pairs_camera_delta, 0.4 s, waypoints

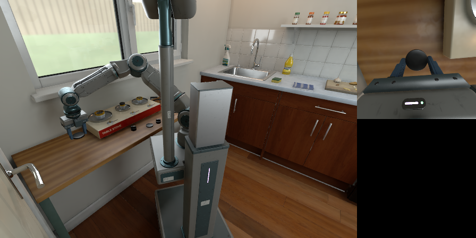R -529 80 907, -14 81 56, 65 -36 68, 58. Base. Camera 605, 0 -88 -48

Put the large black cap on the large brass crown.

position x=+13 y=-99 z=+101 rotation rx=+0.0 ry=+0.4 rz=+0.3 grip=-8 | base forward=+0 left=+0 turn_left=+0.0
